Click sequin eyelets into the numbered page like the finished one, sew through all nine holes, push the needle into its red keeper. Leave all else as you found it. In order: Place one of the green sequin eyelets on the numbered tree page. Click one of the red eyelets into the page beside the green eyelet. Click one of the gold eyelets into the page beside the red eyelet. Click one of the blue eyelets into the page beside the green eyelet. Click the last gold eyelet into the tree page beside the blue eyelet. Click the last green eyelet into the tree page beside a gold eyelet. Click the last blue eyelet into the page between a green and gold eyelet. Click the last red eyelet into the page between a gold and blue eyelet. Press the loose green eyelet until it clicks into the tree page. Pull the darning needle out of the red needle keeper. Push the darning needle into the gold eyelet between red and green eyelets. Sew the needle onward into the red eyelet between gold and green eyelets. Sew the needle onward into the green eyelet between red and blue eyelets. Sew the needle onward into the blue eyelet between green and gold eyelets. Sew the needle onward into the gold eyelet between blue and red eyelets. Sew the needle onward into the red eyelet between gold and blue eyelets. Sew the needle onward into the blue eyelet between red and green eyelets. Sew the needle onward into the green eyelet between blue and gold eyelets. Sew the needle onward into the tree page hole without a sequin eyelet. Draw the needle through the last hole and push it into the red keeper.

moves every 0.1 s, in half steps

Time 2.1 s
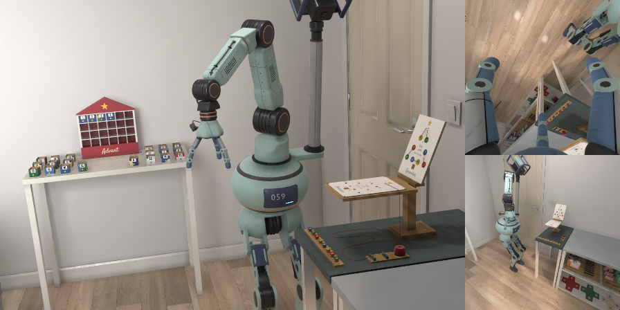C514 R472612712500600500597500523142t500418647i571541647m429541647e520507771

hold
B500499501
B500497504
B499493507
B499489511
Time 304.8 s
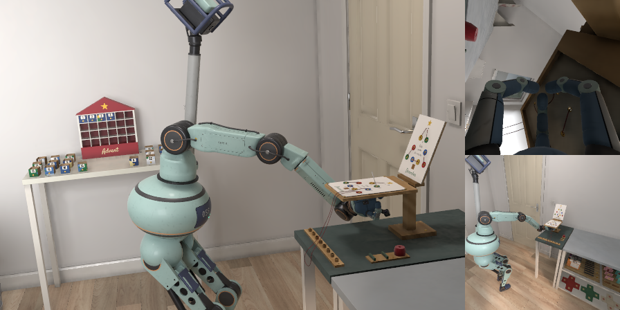C514 R604640663521461410491408538012t500486633i512507633m488507633e527609742

R485522568520502504500
R482520587520500504500i501501500m499501500
R482514597523500506500
R481504594528502507500
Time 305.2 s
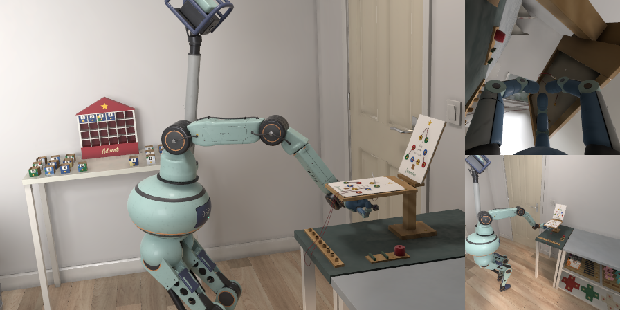C514 R600645681523477406495403523013t500486633i513507633m488507633e530593752

R486482582536502507500
R490460568543502507500
R493444543546502510500
R495434519548502511500
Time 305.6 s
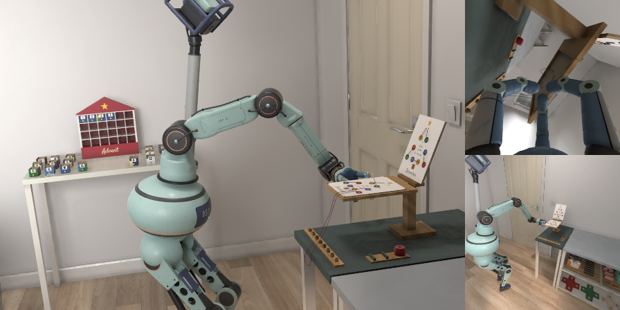C514 R597639696523507403502400493014t500485633i513508633m487508633e526568762

R499426504548502511500
R500424497548502511500
R500428487548502511500
R503436471546500510500
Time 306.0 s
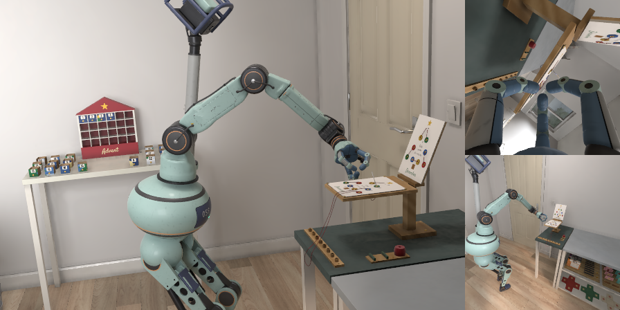C514 R597624696520542412510409459014t500485633i513508633m487508633e514546761

R508450447546500510500
R512462424546500510500
R514474418542498509500
R513484425535496508500
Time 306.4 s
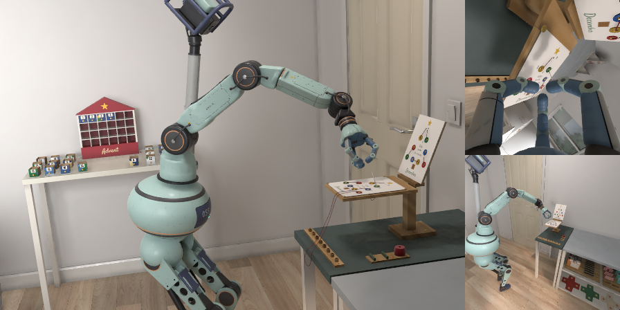C514 R599615682516570431516429432014t500485633i513508633m487508633e510544751

R509492445525498505500
R504496470514498502500
R502498488506498502500
R500500497502500501500
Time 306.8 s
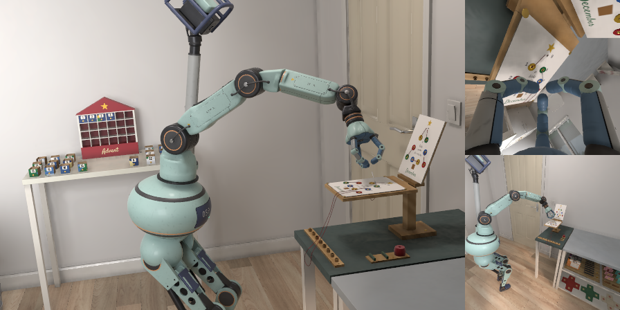C514 R600614674515579440519438424014t500485633i513508633m487508633e512550744

hold
R500500500
hold
hold
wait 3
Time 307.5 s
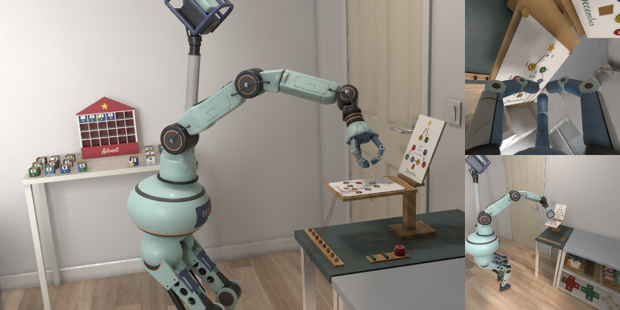C514 R600614674515579440519438424014t500485633i513508633m487508633e512550744

R502510494
R505518488503498500500
R504520485
R504518485
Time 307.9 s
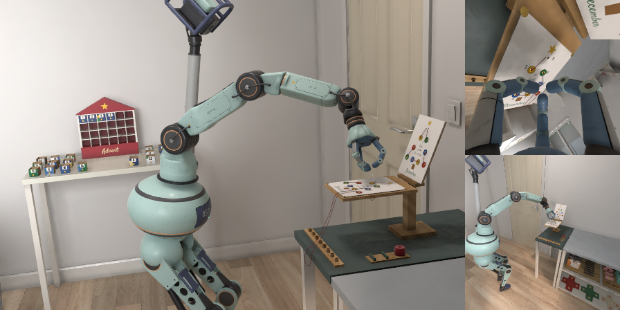C514 R601617672515580441520439423014t500485633i513508633m487508633e513552743

R505516488500498500500
R503516490
R503514490
R503514490
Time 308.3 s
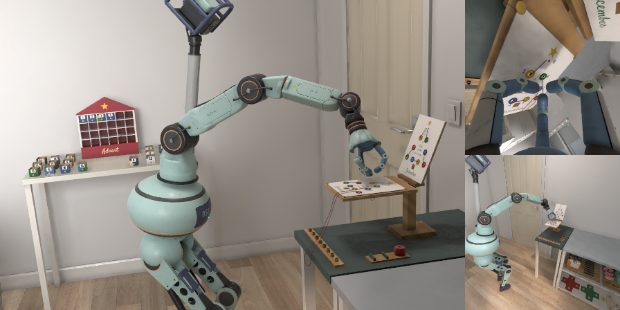C514 R602621669516580442521439423014t500485633i513508633m487508633e514555741

R502512491
R501508493
R500504497
hold
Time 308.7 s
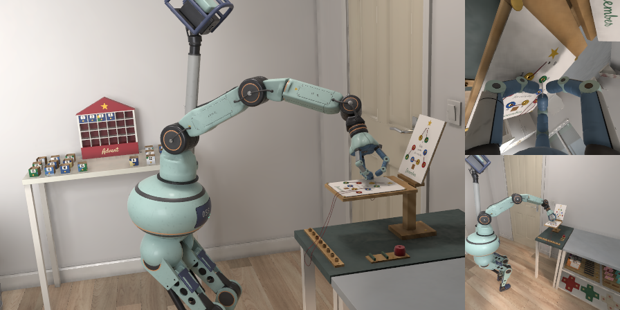C514 R602623668516580442521439423014t500485633i513508633m487508633e514557740

hold
Rt500505500i495497500m504497500
hold
Rt500505500m504497500
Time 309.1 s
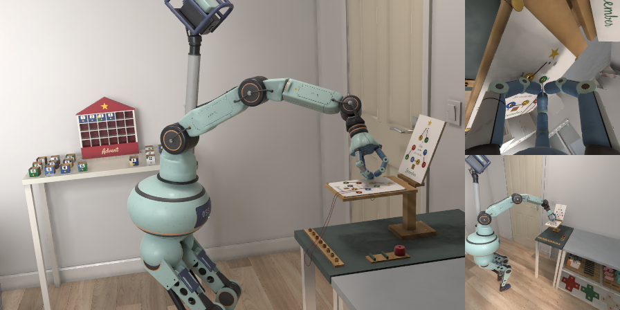C514 R602623668516580442521439423007t500489633i510506633m490506633e514557740

Rt500505500i495497500m505497500
Rt500505500i495497500m505498500
Rt500505500m505498500
Rt500501498i497498497m503499497
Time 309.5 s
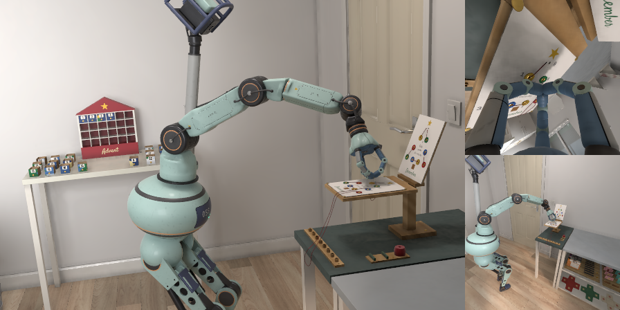C514 R602623668516580442521439423000t500494634i507504634m493504634e514557740

Rt500503496i493496493m507496493
Rt500506493i489494489m510494489
Rm510494491
Rt500507496i489496492m511494492
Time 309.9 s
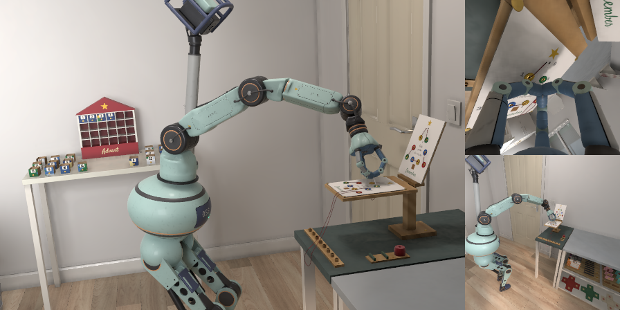C514 R602623668516580442521439423000t500494632i506502632m493503632e514557740

Rt500507495i489495492
hold
hold
R500498500
R500496503
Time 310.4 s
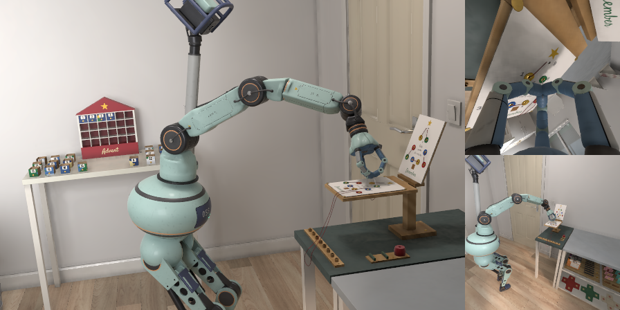C514 R602623668516580442521439423000t500494632i507502632m493503632e514557740

R499492507
R497488510
R497480513
R493474518502500501500
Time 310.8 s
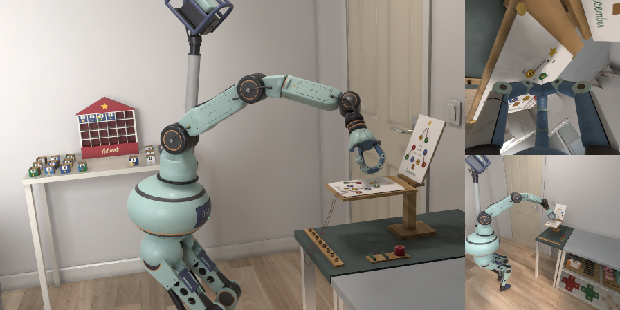C514 R602619670516580442521439423000t500494632i507502632m493503632e513554742

R477468525508492506500
R457462529515482513500
R441474521524470515500
R435494509530462514500
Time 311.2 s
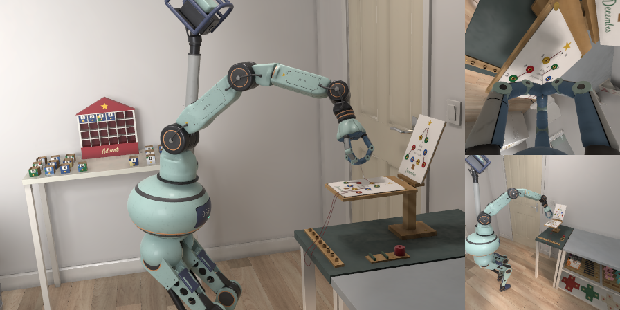C514 R592613676517588455539452421000t500494632i507502632m493503632e506543743

R438500503528456510500
R442496504526454503500
R444486505523454498500
R448480503518454491500
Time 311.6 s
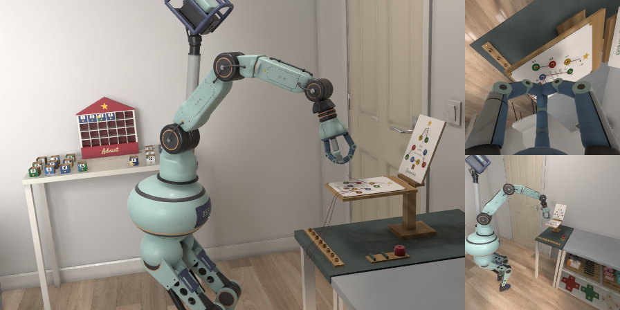C514 R579612677528594479566465433000t500494632i507502632m493503632e494533740

R452472501513454485500
R456466500507456480500
R459460497499458476500
R460456492493462474500m511495492
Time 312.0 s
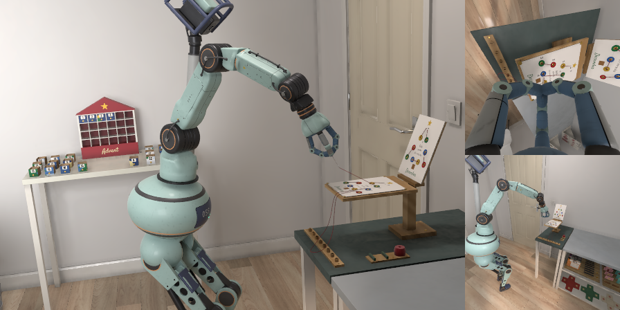C514 R570603677547588493577455455000t500494632i507502632m493503632e482525740

R454454483488468471500
R449452473483470470500
R436452462481472473500
R420454449481476473500
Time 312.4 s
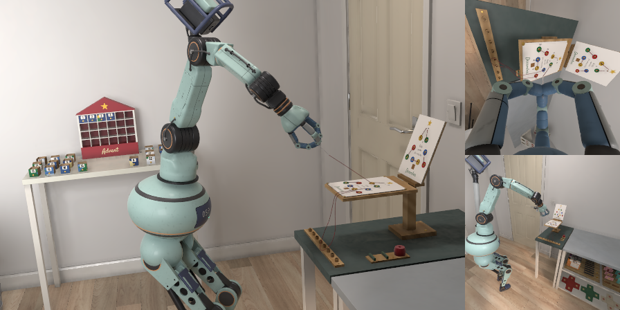C514 R557592670566575494573435479000t500494632i507502632m493503632e472519743

R405462439484478476500
R393470434490480481500
R385476438497480482500
R381480442501482483500
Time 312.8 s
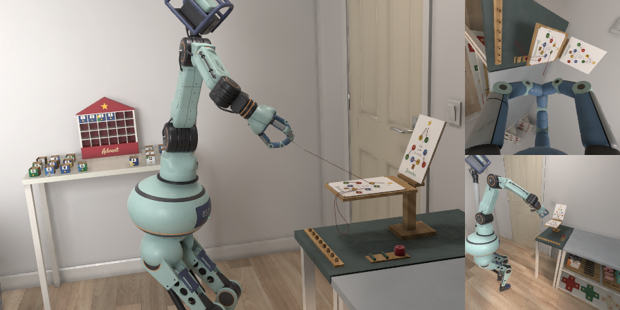C514 R533586656577563501563423493000t500494632i507502632m493503632e464519737

R379478451501484483500
R379474461500484482500
R375476469497486482500
R373480472497490482500
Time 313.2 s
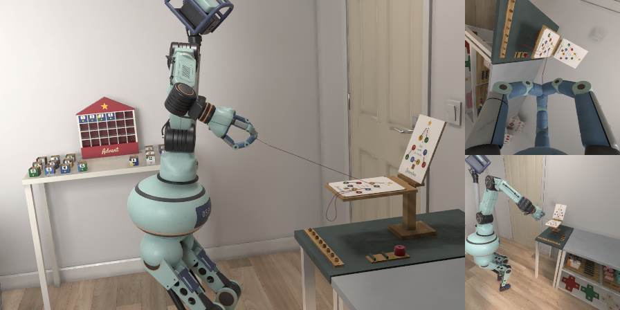C514 R506580647585552509552415501000t500494632i507502632m493503632e454522726

R371488476496494483500
R370500480497498485500
R369512485499500486500
R371522489499504489500
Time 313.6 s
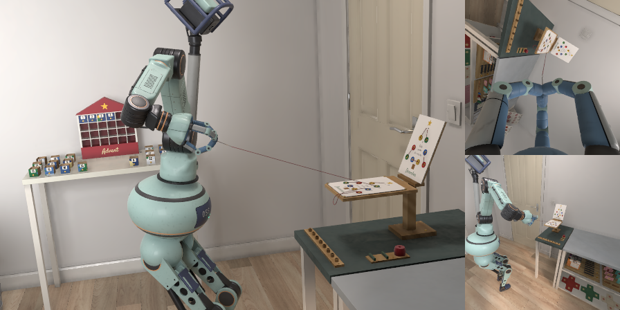C514 R477580643590542509542409503000t500494632i507502632m493503632e442526719

R372530494501506493500
R372534500501508493500
R371536507501510493500
R375534515501510493500
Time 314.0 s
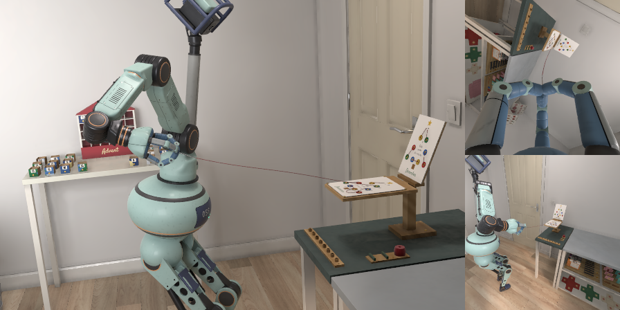C514 R448588643593537503537407500000t500494632i507502632m493503632e428530714

R374534523501510490500
R378532528499510489500
R392528530498510490500
R413522529499508492500
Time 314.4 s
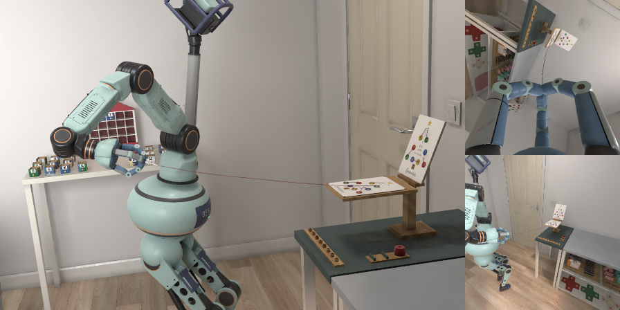C514 R423594649596529495529404498000t500494632i507502632m493503632e412535714

R441514524499504494500
R462508515498504496500
R481504507
hold
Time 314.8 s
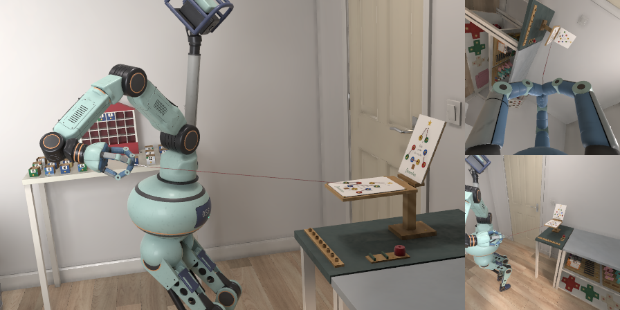C514 R415595652596526492526404498000t500494632i507502632m493503632e406537714

hold
hold
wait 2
R519504490500498500500
R544506479500494500500
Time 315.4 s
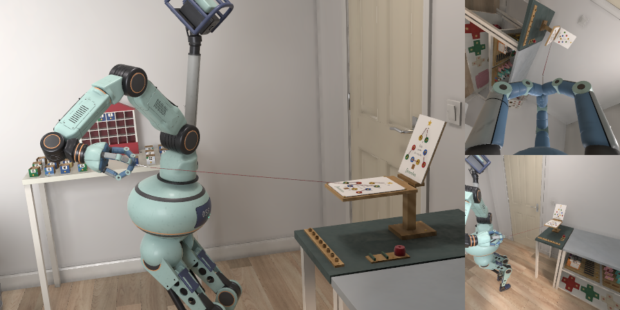C514 R417596651596526493526404498000t500494632i507502632m493503632e407537714

R575508469500492500500
R602510463500490500500
R617514463499488502500
R622514466500488500500
